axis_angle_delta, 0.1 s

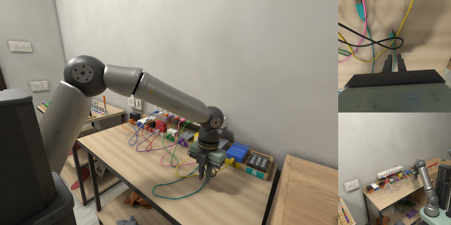R -204 -454 36, 0 0 -100, -100 -3 0, 14. Base. Camera -393 -30 423, 62 -72 -31, -76 -65 2

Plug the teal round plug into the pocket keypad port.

position: -0.1 -0.3 -2.1; rotation: -0.76 0.43 -0.49 0.1; gripper: 1.9
